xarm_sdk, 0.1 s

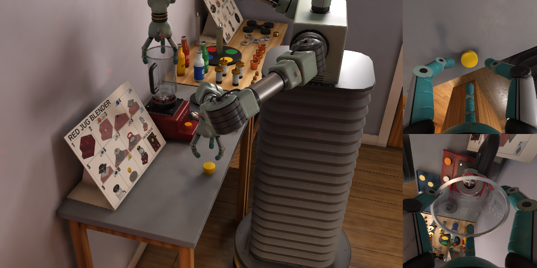R 596 22 325, 0 0 -100, 95 -31 0, 113, tips 0 -64 147, 56 34 147, -55 33 147. L 349 273 90, 0 0 -100, 0 -100 0, 64, tips 0 40 146, 35 -20 147, -34 -20 146. Base. Camera 57 1598 1084, 20 -81 -56, -97 -23 0
right.set_servo_cartesian([596.3, 21.7, 325.5, 179.9, 0.1, 72.0])
right.set_gripper_position(677)
right.move_thumb(0.0, -63.9, 146.8)
right.move_index(56.3, 33.6, 146.7)
right.move_middle(-55.0, 33.1, 146.8)
left.set_servo_cartesian([348.6, 273.3, 89.6, -180.0, 0.2, 0.3])
left.set_gripper_position(382)
left.move_thumb(0.0, 40.0, 146.0)
left.move_index(34.8, -20.5, 146.9)
left.move_middle(-34.2, -19.5, 146.1)
base.move(0.0, 0.0, 0.0)

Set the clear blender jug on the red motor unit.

right.set_servo_cartesian([596.6, 21.7, 323.3, 180.1, -0.1, 72.1])
right.set_gripper_position(588)
right.move_thumb(0.0, -31.1, 144.4)
right.move_index(9.3, 8.4, 137.7)
right.move_middle(-8.2, 8.8, 137.8)
left.set_servo_cartesian([348.3, 273.4, 89.8, -180.0, 0.2, 0.3])
left.set_gripper_position(381)
left.move_thumb(0.0, 39.5, 145.8)
left.move_index(34.2, -20.4, 146.1)
left.move_middle(-34.5, -19.7, 146.2)
base.move(0.1, 0.0, 0.0)
